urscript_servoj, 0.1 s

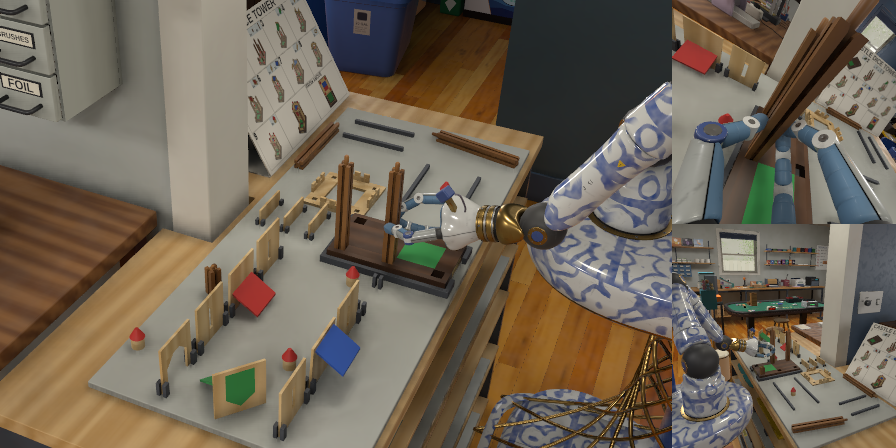R joints -109 45 -45 136 -100 43 -93, 417 276 116, 96 -5 -28, -5 -100 1, 10, tips 0 -29 146, 5 1 146, -5 2 146. Torso joints 528. Base. Camera 37 1525 991, 30 -77 -57, -92 -40 4
servoj([-1.9020, 0.7870, -0.7887, 2.3771, -1.7476, 0.7465, -1.6178])
rq_move(237)
set_thumb([0.000, -0.029, 0.146])
set_index([0.005, 0.001, 0.146])
set_middle([-0.005, 0.002, 0.146])
set_torso([0.528])
set_base([0.000, 0.000, 0.0000])

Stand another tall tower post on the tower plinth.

servoj([-1.8959, 0.8005, -0.7799, 2.3743, -1.7506, 0.7462, -1.6022])
rq_move(215)
set_thumb([0.000, -0.009, 0.138])
set_index([-0.021, -0.013, 0.125])
set_middle([0.021, -0.013, 0.125])
set_base([0.000, 0.000, -0.0002])
